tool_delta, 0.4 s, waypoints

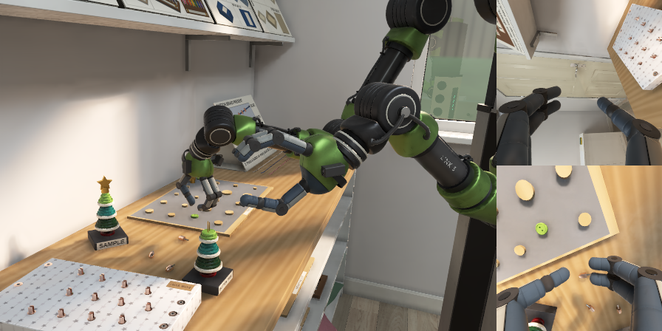R -118 394 1011, 0 100 0, 79 0 -61, 24, tips 0 -21 129, 12 20 130, -12 21 130. L 6 173 570, -96 13 -26, 13 99 3, 53, tips 0 35 145, 12 -35 146, -12 -35 146. Base. Camera 1265, 1 26 96, 100 -4 0

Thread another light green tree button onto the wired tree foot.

R556434539500500508498t500501501i500499501m500499499 L500500500500500500501t500500500i500500500m500500500 B500500500
